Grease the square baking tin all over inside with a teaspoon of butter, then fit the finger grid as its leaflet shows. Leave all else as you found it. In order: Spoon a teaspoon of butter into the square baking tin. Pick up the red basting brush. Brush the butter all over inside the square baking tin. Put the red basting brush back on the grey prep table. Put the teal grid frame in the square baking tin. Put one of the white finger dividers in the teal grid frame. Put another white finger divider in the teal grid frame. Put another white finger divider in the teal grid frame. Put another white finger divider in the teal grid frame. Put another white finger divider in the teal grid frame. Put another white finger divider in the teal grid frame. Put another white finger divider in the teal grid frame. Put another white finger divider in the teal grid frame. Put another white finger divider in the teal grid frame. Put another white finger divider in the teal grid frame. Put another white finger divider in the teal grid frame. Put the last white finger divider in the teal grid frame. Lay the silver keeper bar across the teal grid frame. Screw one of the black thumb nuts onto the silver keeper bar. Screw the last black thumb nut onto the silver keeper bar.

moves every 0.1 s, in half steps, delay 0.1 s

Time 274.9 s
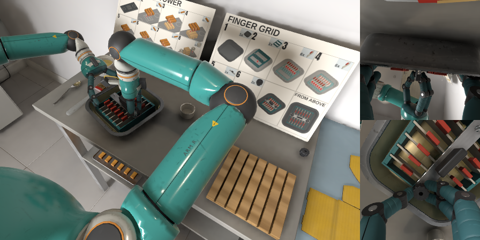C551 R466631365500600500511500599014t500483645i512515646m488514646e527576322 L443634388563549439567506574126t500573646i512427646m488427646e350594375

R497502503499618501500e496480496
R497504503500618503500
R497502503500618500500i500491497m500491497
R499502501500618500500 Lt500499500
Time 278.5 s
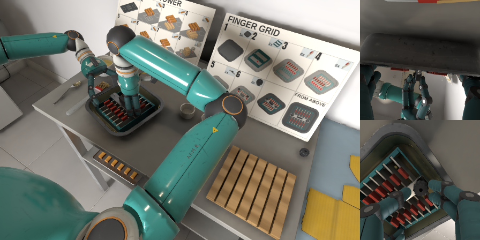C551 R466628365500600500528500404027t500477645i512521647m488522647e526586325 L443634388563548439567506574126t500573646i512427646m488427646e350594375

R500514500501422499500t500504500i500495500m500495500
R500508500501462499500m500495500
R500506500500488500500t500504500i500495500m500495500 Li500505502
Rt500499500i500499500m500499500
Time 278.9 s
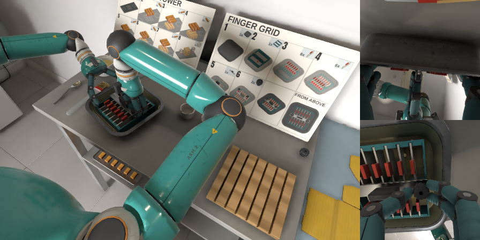C551 R466631365500600500569500428020t500481645i512518647m488518647e527589326 L443634388563548439567506574126t500573646i512427646m488427646e350594375

Rt500509497i500493498m500493498
Rt500518492i500486494m500486494
R500502503500506500500t500523490i500483493m500483493
R500502503500544500500t500520490m500485493
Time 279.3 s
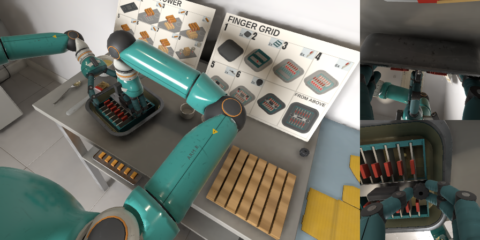C551 R466631365500600500569500428016t500483645i512516646m488515646e527589326 L443634388563548439567506574126t500573646i512427646m488427646e350594375

R501504501500590500500t500520491m500484494
R501504501499614501500t500519492m500485494e504492496
R501504501499618501500
R501504501499618501500
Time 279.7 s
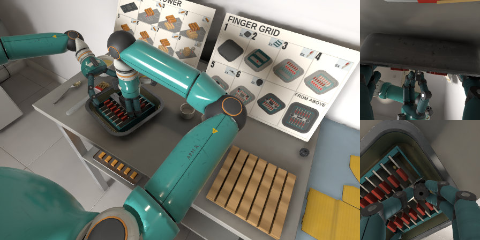C551 R466631366500600500509500400015t500483644i512516646m488515646e527588325 L443634388563548439567506574126t500573646i512427646m488427646e350594375

R503504500499618501500e501486496
R503504500499618501500
R503504500500618500500
R501504499497618500500
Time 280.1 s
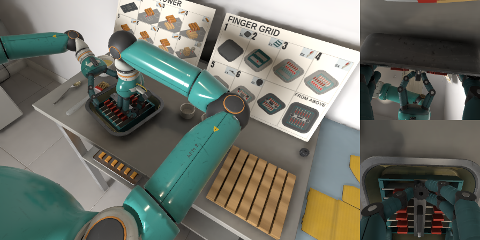C551 R466631366500600501428500430015t500483645i512516646m488515646e527585324 L443634388563548439567506574126t500573646i512427647m488427646e350593375

R500504500497618500500e501488499 Lt500499500
R500504500499618501500t500518492i500486495m500486495 Li500504502
R500504500500618500500
R500504500499618501500e501486496 Le497502500
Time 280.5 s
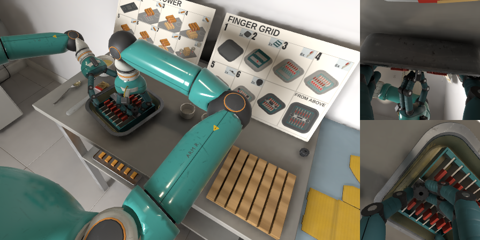C551 R467631365500600500401500512015t500483645i512515646m488515646e528583324 L443634388563548439567506574126t500573646i512427647m488427646e350593375

R500504500499620501500 Lt500499501
R500504500497620500500t500517493
R499504501497618500500i500487495m500487495 Lt500498501
R497504500497618500500t500516493e497482497
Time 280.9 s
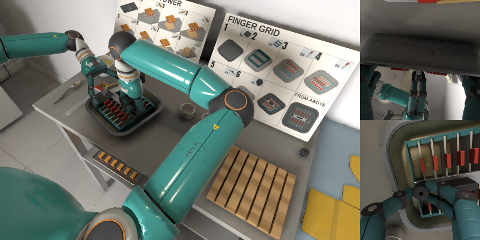C551 R466631365500600500447499585015t500483645i512514646m488515646e528581323 L443634388563548439567506574126t500573646i512427647m488427646e350593375

R499504501497620500500i500489495
R499504501497620500500
R499504501500618500500
R499504501500618500500e499484496
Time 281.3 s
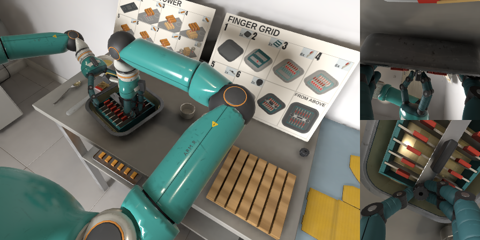C551 R466631365500600500533500594015t500483645i512515646m488515646e527577322 L443634388563548439567506574126t500573646i512427647m488427646e350593375

R499504501499618501500 Lt500499500
R499504501499618501500
R500504503499618501500e494482497
R500504503499618501500
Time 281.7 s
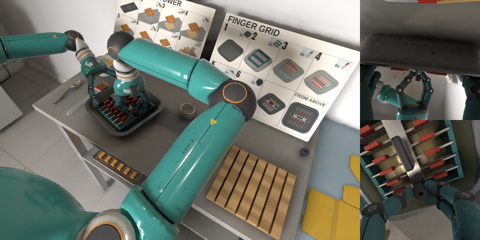C551 R466631365500600500594500534015t500483644i512515646m488515646e527574322 L443634388563548439567506574126t500573646i512427647m488427646e350593375

R500504503500612500500t500513495i500491497m500490496 Lt500499501
R500502503500572500500t500505498i500496499m500496499 Li500504501
Rt500499500i500501500m500501500 Lt500498501
R500498500499500501500t500498500i500502500m500502500
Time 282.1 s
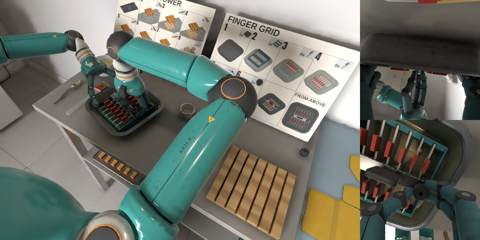C551 R466631365500600501595500470016t500482645i512516646m488516646e526571321 L443634388563548439567506574126t500573646i512427647m488427646e350593375

R500494500500486500500t500497500i500503500m500503500
R500490500500448500500 Lt500499500
R500486500500408500500t500498500e500506503
R500488500500388500500t500500499e501506501
